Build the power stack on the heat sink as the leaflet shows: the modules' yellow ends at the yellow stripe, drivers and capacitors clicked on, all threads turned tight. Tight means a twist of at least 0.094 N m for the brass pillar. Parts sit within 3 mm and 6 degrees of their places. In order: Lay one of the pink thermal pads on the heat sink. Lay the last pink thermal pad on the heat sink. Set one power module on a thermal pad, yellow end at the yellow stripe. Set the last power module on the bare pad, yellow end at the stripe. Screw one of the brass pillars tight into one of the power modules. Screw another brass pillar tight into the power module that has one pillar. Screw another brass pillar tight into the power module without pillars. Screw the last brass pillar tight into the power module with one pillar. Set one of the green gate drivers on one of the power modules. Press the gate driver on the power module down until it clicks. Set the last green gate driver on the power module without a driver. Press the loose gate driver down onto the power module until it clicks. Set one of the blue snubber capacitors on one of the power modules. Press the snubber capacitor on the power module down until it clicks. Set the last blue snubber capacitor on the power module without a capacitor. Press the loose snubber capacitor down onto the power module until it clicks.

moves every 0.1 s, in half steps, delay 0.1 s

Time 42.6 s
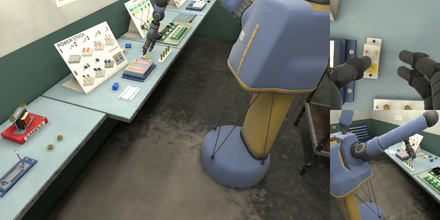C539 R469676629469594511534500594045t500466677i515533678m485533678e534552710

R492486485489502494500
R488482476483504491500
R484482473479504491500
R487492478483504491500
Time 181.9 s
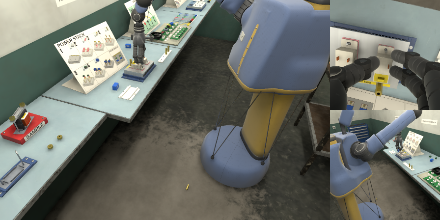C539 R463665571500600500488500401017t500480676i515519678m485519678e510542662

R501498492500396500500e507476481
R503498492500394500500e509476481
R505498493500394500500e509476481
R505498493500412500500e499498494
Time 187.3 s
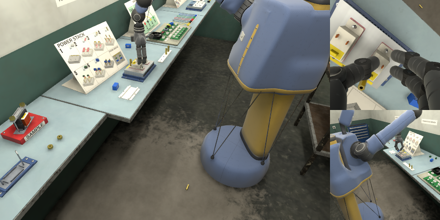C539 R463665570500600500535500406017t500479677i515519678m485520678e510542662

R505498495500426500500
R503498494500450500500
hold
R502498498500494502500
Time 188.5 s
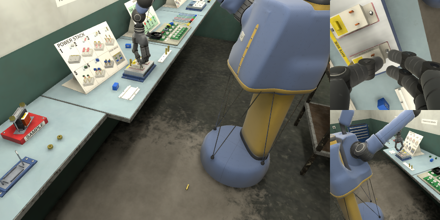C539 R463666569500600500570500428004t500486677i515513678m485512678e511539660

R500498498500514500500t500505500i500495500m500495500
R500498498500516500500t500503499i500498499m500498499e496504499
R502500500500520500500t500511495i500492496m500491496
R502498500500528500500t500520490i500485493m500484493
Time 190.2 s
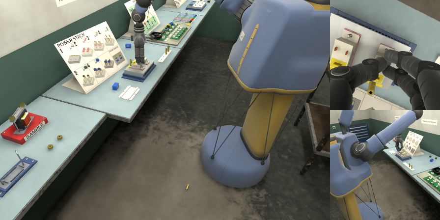C539 R463666571500600500497500400000t500492675i515507677m485506677e509545664

R504498503502550500500
R504496501500550500500e497512508
R504496501500544500500m500499500
R504498501500540500500t500501500
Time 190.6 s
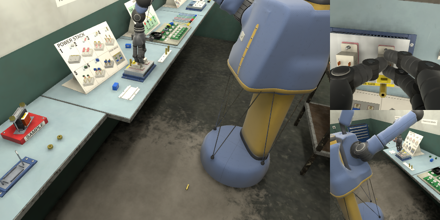C539 R463666571500600500464500407000t500493675i515507677m485506678e509547665

R504498499500538500500
R504498499500526500500
hold
hold
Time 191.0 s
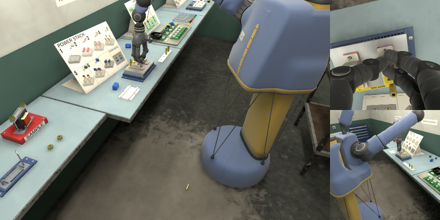C539 R464666571500600500442500419000t500493675i515507677m485506678e508549666

hold
R502498500500512500500
R502498500500528500500
R504498501502542500500e500498500
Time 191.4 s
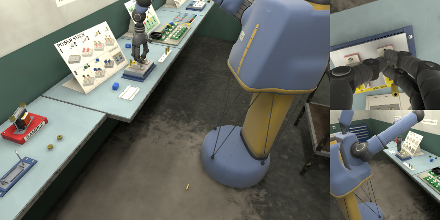C539 R464666572500600500437500423000t500493675i515507677m485506678e508550667

R506498499502550500500e507478491
R506496499500550500500t500501500e507482493
R506498501500546500500
R506498501500542500500t500503499i500497499m500494497
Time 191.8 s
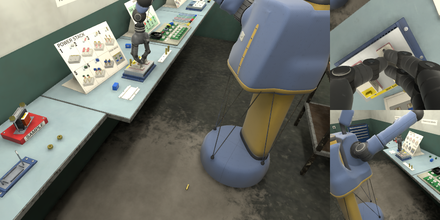C539 R464666572500600500417500445000t500493675i515507677m485510679e509547666

R508500501500538500500
R508502501500526500500
Rt500501500i500499500m500492497
R506502503502502498500t500500501
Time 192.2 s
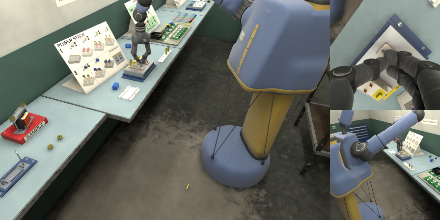C539 R464665571499600499405499468000t500494675i515507677m485514680e509549667

Rt500500499
Rt500500499
R502496498500498500500t500497500i500502500m500501500
R503494496500494500500t500491501i500508500m500508500
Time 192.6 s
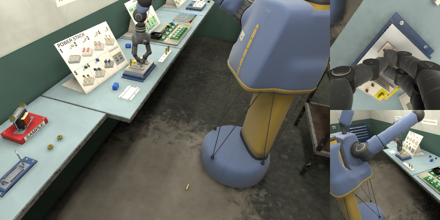C539 R465666572500600500405500468000t500493675i515507678m485507678e509549667

R503494496500492500500t500488501i500512500m500512500
R500496498500488500500t500490500e501496496
R500496498500476500500t500494500
R500496498500462500500
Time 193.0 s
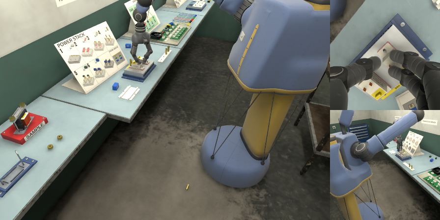C539 R464666572500600500408500461014t500481676i515518678m485518678e509548667

R499496496500436500500e502488490
R497498495500412500500
R497496493500402500500e506478485
R499498494500400500500
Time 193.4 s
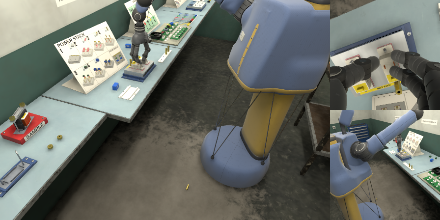C539 R464665572500600500431500427017t500479676i515519678m485519678e510545665

R499496492500400500500e507476483
R501496494500398500500e507476483
R501496492500398500500
R501498492500396500500e507476481
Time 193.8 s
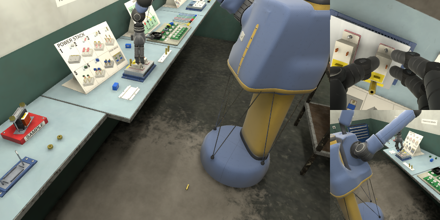C539 R463665571500600500506500400017t500479676i515519678m485519678e511539661

R503496492498396500500e509472479
R505498493498396500500e511474481
R505498493500412502500e501498494
R505498495500434502500e491518507
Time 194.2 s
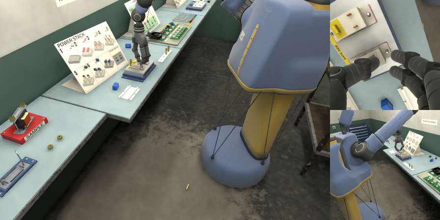C539 R463665569500600500572500431017t500479676i515519678m485519678e514533657

R502500498500462500500
R502498498500484500500
hold
hold
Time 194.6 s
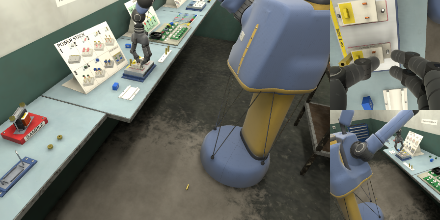C539 R463666569500600500587500450017t500479676i515519678m485519678e513535657

R502498498500504500500t500501500i500499500m500499500
R502498498500508500500t500505500i500496500m500496500
R502498500500508500500
R502498498500508500500t500505500i500496500m500496500
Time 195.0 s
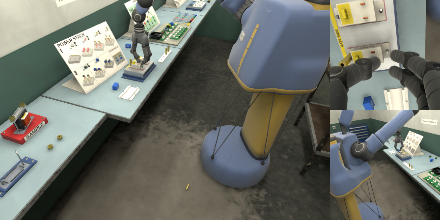C539 R464665569500600500585500447012t500482676i515517678m485517678e513535658

R502498498500510500500t500505500i500496500m500496500
R502498498500512500500t500504500i500496500m500496500
R500500498500514500500t500505500i500496500m500496500
R500500498500516500500t500505500i500496500m500495500
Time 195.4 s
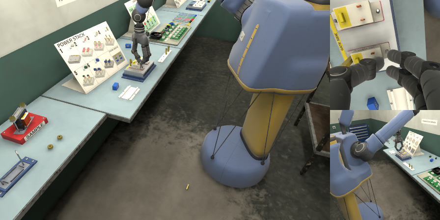C539 R464666569500600499581500441002t500488676i515512678m485512678e512536658

R502498500502520500500i500496500m500495500
R502498500502528500500t500501500i500499500m500499500
R502498500500546500500t500507497i500495498m500495498
R500498502500562500500t500516492i500488495m500488495e492520513
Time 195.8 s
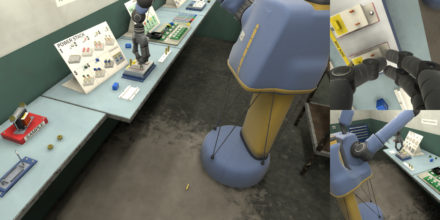C539 R463666569500600500569500428000t500492676i515509678m485508678e512538659

R499496504500560500500t500524486i500481491m500481491
R500496502500550500500t500518490i500485493m500485493
R502498500500542500500t500512494i500491496m500490496
R502498500502538500500t500505497i500496498m500496498
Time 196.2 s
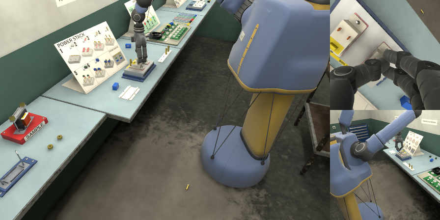C539 R463666570500600499535499406000t500496674i515505676m485505677e511541662

R502498498502524500500t500499500i500501500m500501500
Rt500498501i500502501m500502501
hold
Rt500499500m500501500
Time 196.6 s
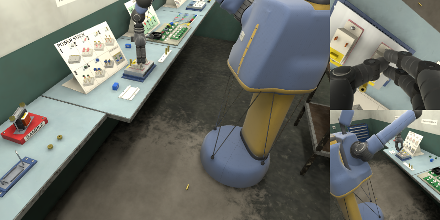C539 R463666570500600500521500402000t500494675i515507677m485507678e510543662

R502496500500502500500
R502496500500514500500e500502502
R502498500500528500500
R504498501500542500500t500501500m500499500
R504498501500550500500i500499500
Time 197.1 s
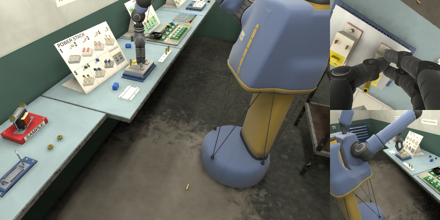C539 R463666570500600500514500401000t500494675i515507677m485508677e510543662

R504498503500550500500e495516507
R502498500500544500500
R502496500500540500500t500501500
R504496501502538500500
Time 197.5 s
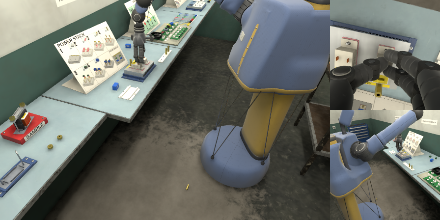C539 R463666571500600499477500403000t500494675i515507678m485507678e509546665

R504498501502524500500
hold
R503498496500502500500
hold
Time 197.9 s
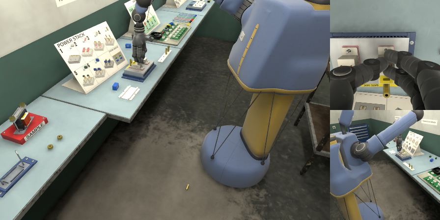C539 R463666571500600500460500408000t500494676i515507678m485507678e509547665

hold
R502496500500512500500
R504496501500528500500e499508506
R504498501500542500500
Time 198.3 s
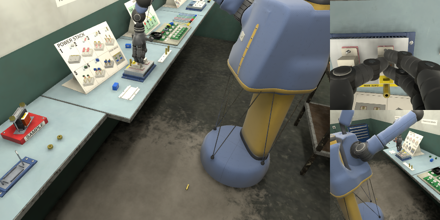C539 R463666571500600500456500410000t500494676i515507678m485507678e509548665

R504498501500550500500
R504498501500550500500e495514507
R504498501502544500500
R506496499502542502500
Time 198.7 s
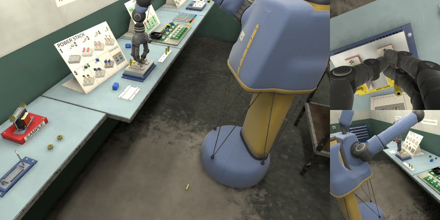C539 R464666572500600500433500426000t500494676i515507678m485507678e508550667

R506498499500540502500
R504498501500524500500
hold
hold
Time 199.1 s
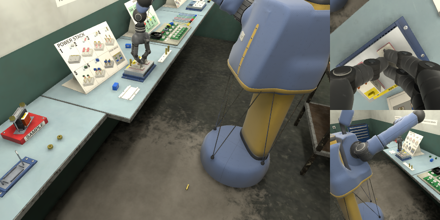C539 R464666572500600500414500449000t500494676i515507678m485508678e508551668

R503498496500500500500
hold
hold
R504498499500508500500
R504498499500520500500e503492496
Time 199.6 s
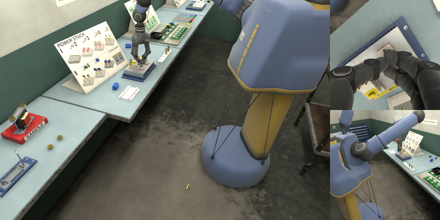C539 R464666572500600500414500450000t500494676i515507678m485508678e508551668

R504498499500532500500e509476491
R504496499500542500500
R504496499500544500500e500502502
R504498501500542500500
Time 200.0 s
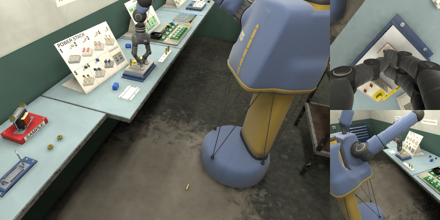C539 R465666572500600500405500469000t500494676i515507678m485508678e509548667

R504498499502538500500
R507498497502536500500e484546514
R505496497500526500500e483556520
R502498500500512500500
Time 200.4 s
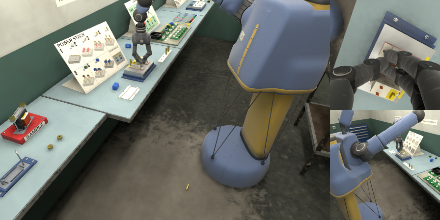C539 R465666572500600500400500497000t500494676i515507678m485508678e507552668

hold
hold
hold
hold
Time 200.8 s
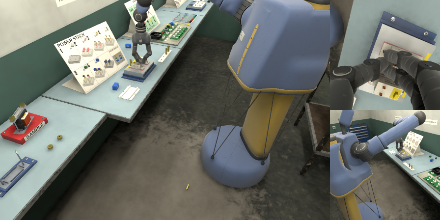C539 R465666572500600500400500503000t500494676i515507678m485508678e506556669

hold
R502496498500498500500
R502494498500494500500t500496501i500503500m500502500e504488499
R502494498500492500500t500490501i500508500m500508500e507478495
R502494498500488500500t500486501i500511500m500511500e507476493
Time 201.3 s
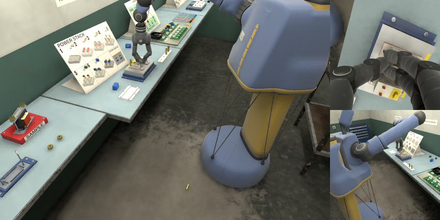C539 R465666572500600500400500501000t500493676i515508678m485508678e507555669

R500494498500478500500
R498496498500462500500
R498498500500436502500e505488495
R496498497500412502500
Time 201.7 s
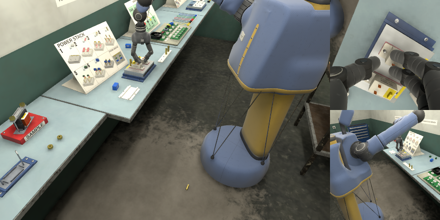C539 R465665572500600500401500484016t500480677i515518678m485518678e508551668

R497496495500402500500e506478489
R497496495500400500500
R497496495500404500500e506480487
R499498494500408500500
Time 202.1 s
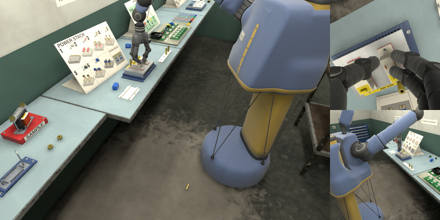C539 R464665572500600500432500427017t500480677i515519678m485519678e509546665

R499498494500410500500e499496492
R499496494500406500500
R501496494500402500500
R503498492500400500500e507478483
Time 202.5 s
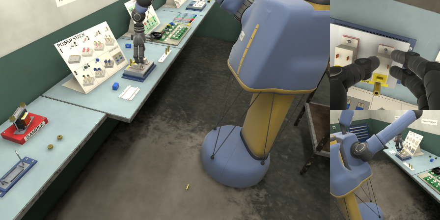C539 R463665571500600500493500400017t500480677i515519678m485519678e510543663

R504498490498406500500e507476483
R503496492500424500500
R503498496500448500500
R502498498500474500500
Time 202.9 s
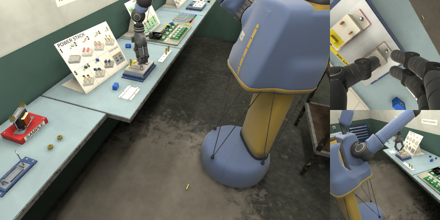C539 R463665569500600500555500416017t500480677i515519678m485519678e512538659

R502498498
hold
hold
R502498498500504502500t500505500i500496500m500496500
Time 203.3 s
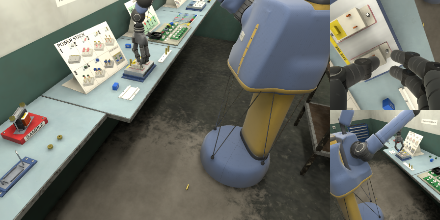C539 R463665569500600500564500423017t500480677i515519678m485519678e512537659

R502498498500506500500
R502498498500508500500t500505500i500496500m500496500
R502498498500508500500t500505500i500496500m500495500
R502498500500510500500t500505500i500496500
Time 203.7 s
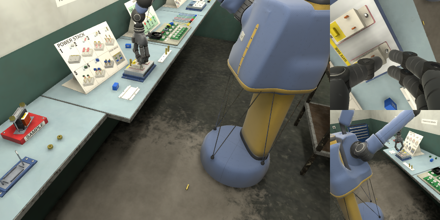C539 R463665569500600500562500421009t500484677i515515678m485515678e512538659

R502498500500512500500t500505500i500496500m500495500
R502500498500514500500t500505500i500496500m500495500
R502500498500516500500t500503500i500496500m500495500
R500498500502520500500t500503498i500498499m500498499
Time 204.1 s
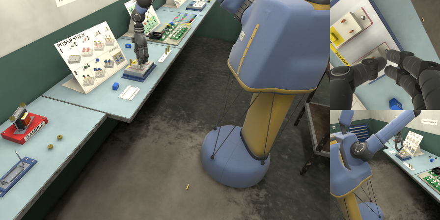C539 R463666569501600499554499416000t500491677i515510678m485509678e511539660

R500496500502528500500t500511495i500492497m500492497e498506502
R502498500500546502500t500520489i500485493m500485493
R502498502500562502500t500522488i500483492m500483492
R504498503500560500500t500514493i500489495m500489495e493518509
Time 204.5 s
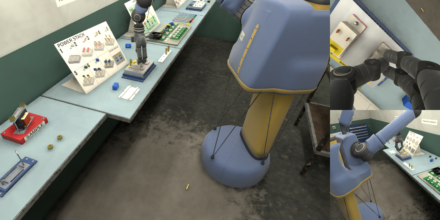C539 R463666570500600500535500406000t500496675i515506677m485506677e511540661

R504498501502548498500t500508496i500494497m500494497
R502496500502542500500t500502499i500499500m500499499
R502496500500538500500t500498501i500502501m500502501
R502498500500524500500
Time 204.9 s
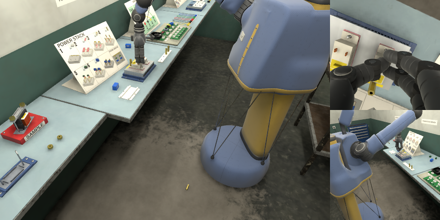C539 R463666570500600500497500400000t500496675i515506677m485506677e510543662

Rt500499500i500501500
hold
hold
R502496498500514500500
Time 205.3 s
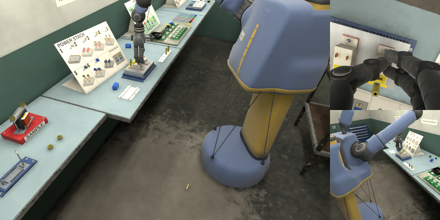C539 R463666571500600500487500401000t500494675i515508677m485507678e509544663

R504496501500530500500
R504498503500542500500e497512508
R504498503500550500500
R504498501500550500500i500499500m500499500
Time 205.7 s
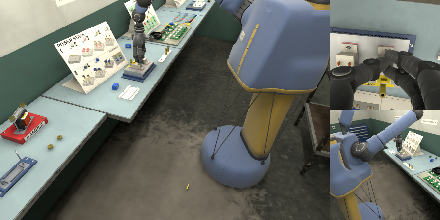C539 R463666571500600500465500407000t500494675i515508677m485507678e509546664

R504498501502544500500t500501500
R504498499502540500500e496510501
R504498499500538500500
R504496499500524500500
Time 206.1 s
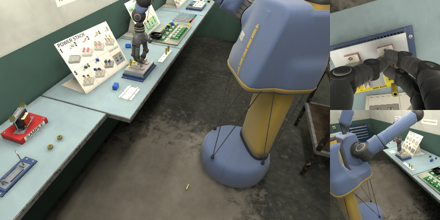C539 R464666571500600500436500423000t500494675i515507677m485507678e508548665

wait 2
R502498498
hold
R502498498500502500500
R504498499500512500500
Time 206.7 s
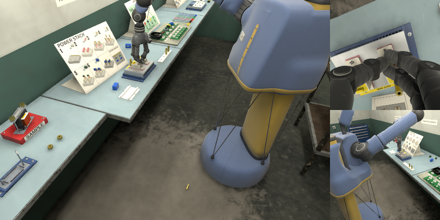C539 R464666572500600500431500427000t500494675i515507677m485507678e508549666

R504498499500526500500
R504496501500540500500
R504498501502548500500t500501500e496510501
R506498501502550500500
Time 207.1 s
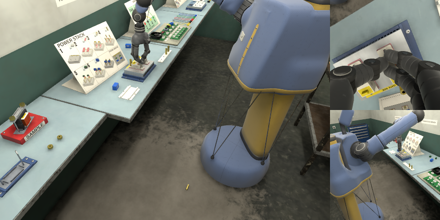C539 R464666572500600500420500440000t500494675i515507677m485509679e508550667

R506500501502546500500m500496498
R506500501500544500500e499508506
R508502501500542500500e505484495
R508502501500528498500e507480493
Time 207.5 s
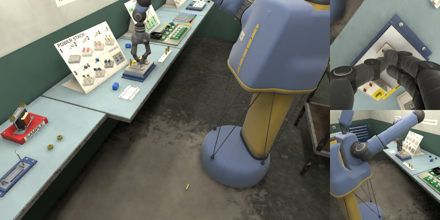C539 R464665571500600500405500470000t500495676i515508677m485514680e508551667

R508502501500512498500
hold
hold
R506502503502498498500
